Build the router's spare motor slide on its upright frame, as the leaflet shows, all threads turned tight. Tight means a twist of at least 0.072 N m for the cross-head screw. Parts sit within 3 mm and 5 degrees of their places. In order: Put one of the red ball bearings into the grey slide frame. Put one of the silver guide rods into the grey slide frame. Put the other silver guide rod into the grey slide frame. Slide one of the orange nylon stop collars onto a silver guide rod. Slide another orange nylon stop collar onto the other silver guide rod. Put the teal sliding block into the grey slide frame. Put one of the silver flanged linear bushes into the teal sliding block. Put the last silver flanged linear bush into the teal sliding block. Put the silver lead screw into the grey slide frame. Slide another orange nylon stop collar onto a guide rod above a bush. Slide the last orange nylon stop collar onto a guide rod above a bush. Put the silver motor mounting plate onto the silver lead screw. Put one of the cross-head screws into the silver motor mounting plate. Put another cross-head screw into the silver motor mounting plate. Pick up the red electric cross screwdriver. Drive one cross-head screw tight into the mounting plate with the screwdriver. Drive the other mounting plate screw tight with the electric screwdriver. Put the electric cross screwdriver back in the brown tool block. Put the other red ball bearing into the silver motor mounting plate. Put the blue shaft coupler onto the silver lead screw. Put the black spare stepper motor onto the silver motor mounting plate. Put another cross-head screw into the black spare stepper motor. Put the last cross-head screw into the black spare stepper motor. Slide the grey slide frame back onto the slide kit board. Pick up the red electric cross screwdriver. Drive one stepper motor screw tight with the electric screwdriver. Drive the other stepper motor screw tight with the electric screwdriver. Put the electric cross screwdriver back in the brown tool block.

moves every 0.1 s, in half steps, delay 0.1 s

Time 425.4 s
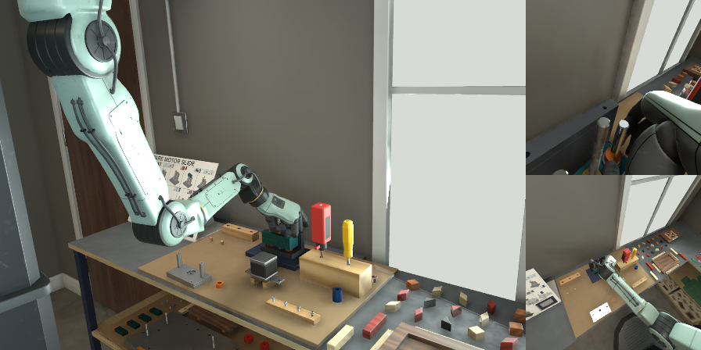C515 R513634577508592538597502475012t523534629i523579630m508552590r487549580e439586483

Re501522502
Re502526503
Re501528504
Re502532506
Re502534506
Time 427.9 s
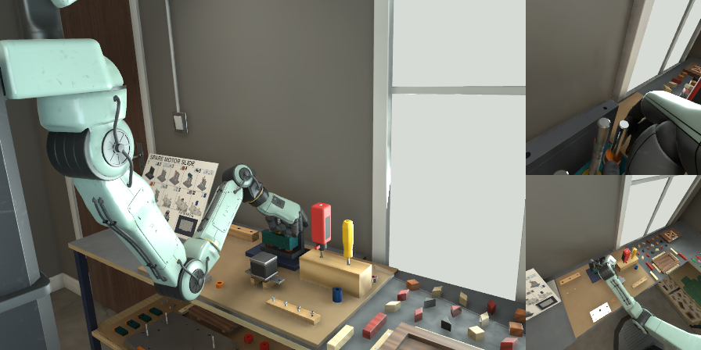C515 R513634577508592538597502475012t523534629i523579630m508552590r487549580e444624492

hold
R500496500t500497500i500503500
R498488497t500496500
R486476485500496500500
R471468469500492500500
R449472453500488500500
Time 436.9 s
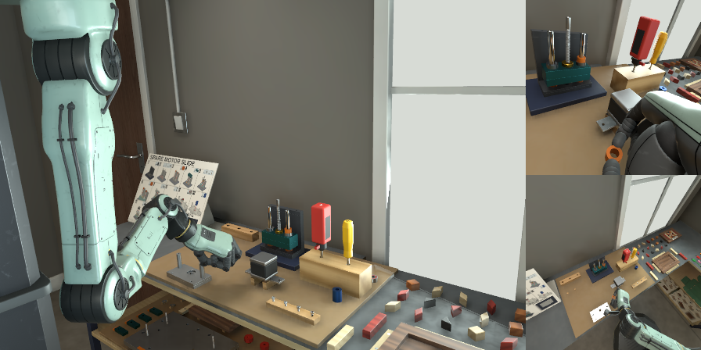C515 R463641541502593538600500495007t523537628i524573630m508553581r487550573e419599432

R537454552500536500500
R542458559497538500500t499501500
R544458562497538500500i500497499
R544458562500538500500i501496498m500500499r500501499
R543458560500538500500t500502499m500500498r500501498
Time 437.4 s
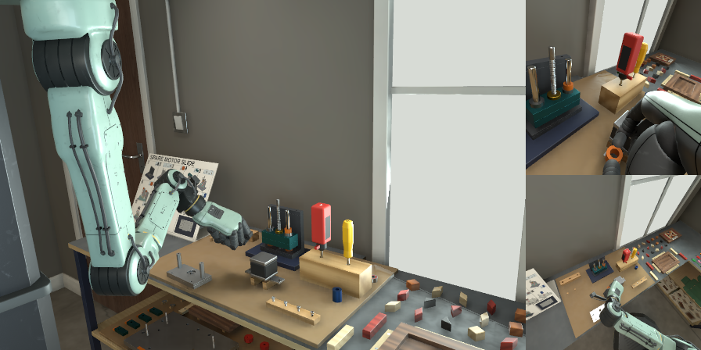C515 R474629556515593535591500459007t522537629i524573630m508553581r487550572e424598466

R544460562500538500500t501503499i501496498m500500497r500501497
R544460562500536500500m500500497r500501497
R546458561499536498500t501504498i501495498m500501497
R545458559499536498500r500501498
R543460560500536500500
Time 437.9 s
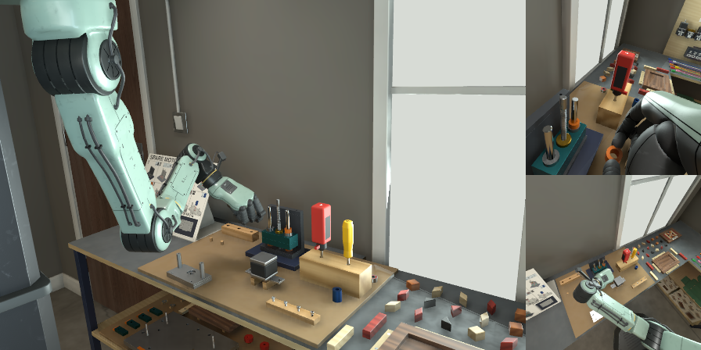C515 R487618573527592527571500430007t522537628i525572630m508554577r487551569e432586498

R540464555500534500500
R537466552500530500500
R534474545501526502500
R528486537501522502500
R518496524500516500500
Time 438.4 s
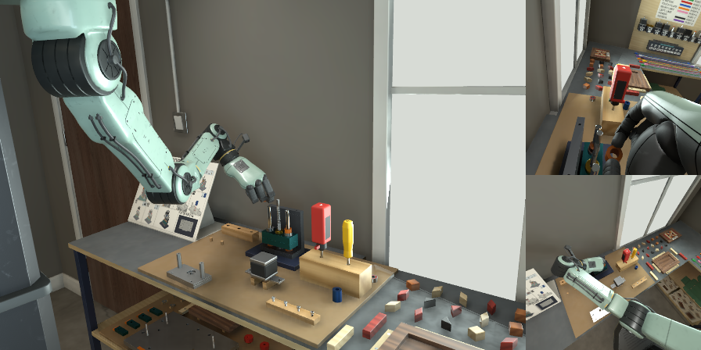C515 R497610586533593518549500413007t522537628i525572630m508554576r487552567e439570518

R508502511
R501504502
R499502498t500502500i500496499r500499501
Rt500501500i500497499m500499502r500499502
Rm500499504r500498503
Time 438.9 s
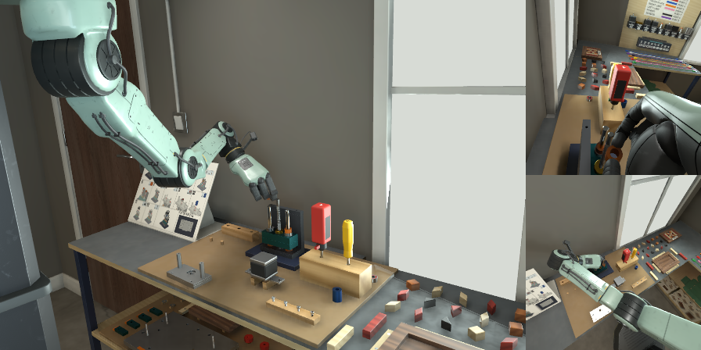C515 R499610589534593516542500409007t522537628i524572630m508554576r487552568e441564523

Rr500499503
R498506501503500500500m500500503r500499503
R498514501
R497520500503500500500
R497520500
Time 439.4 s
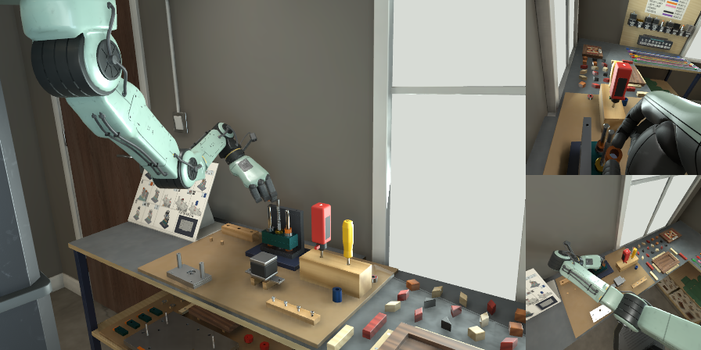C515 R499612589534592517543501410007t522537629i524572631m508553581r487550572e441565523

R497518500501500502500
R497514500
R500510500
R502506499
R502504499
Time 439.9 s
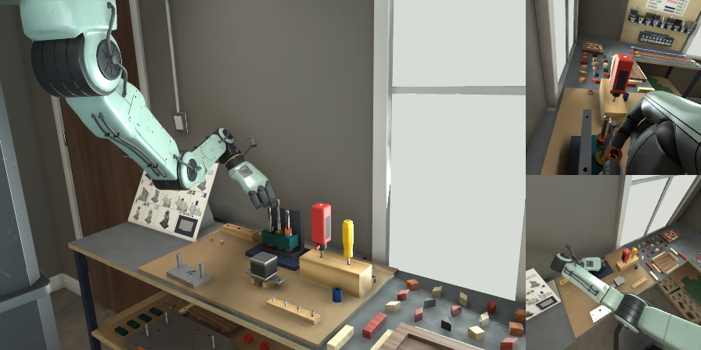C515 R499616589534592518542502409007t522537629i524572631m508553581r487550572e441565522

R500506500
hold
hold
hold
R500520500
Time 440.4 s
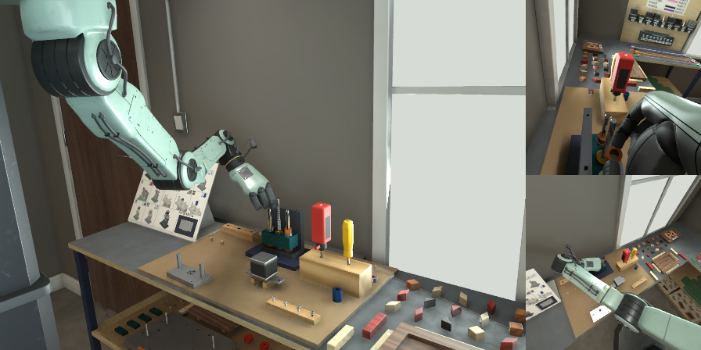C515 R499617589534592518542502409007t522537629i524572631m508553581r487550572e441565522

R500542500
R499550498
R500548500
R500546500t501502499
R500540500t501503499i501496498m500500499r500500499
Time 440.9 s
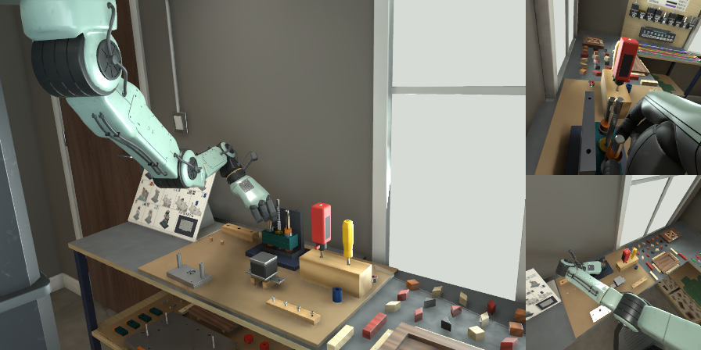C515 R499630589534592518542502409007t522537629i524572631m508553581r487550572e441564523

R500528500m500500498r500501498
R500516500t501504499i501495498m500500497r500501497
Ri500496498m500501497
Rt500502499i500497499m500500499
Ri500498499m500500502r500500501
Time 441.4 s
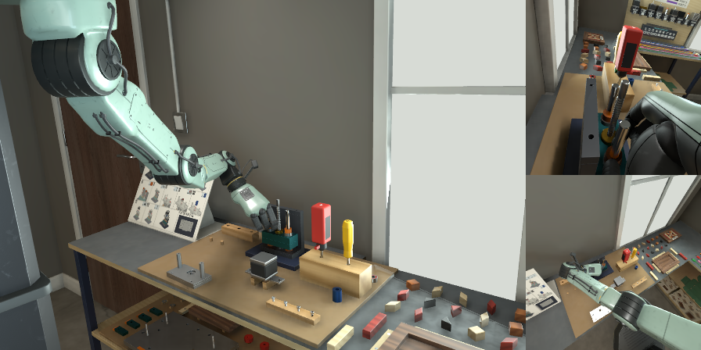C515 R499634589534592518542502409007t523537629i524572630m508554578r487551569e441563524

Rm500499503r500499502
Rt500501499m500500502
Rt500501500i500499500m500500499r500500499
Rt500499500i500499500m500500498
Ri500501500m500500498
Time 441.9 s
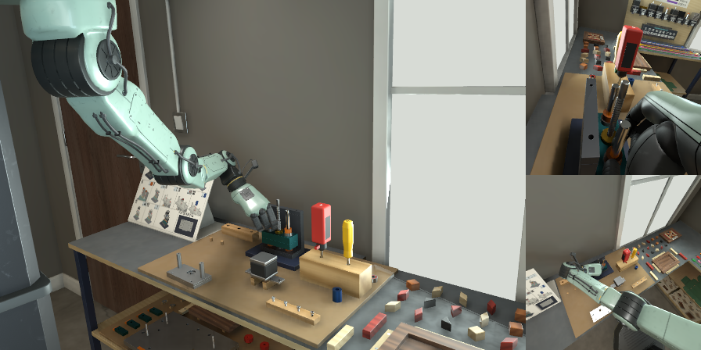C515 R499634589534592518542502409008t522536629i524573631m508553579r487550570e441563524

Rt500499500
Rt500499500i500501499
Rt500496500i499503499
hold
Rt500498500i499504500m500500503r500500502
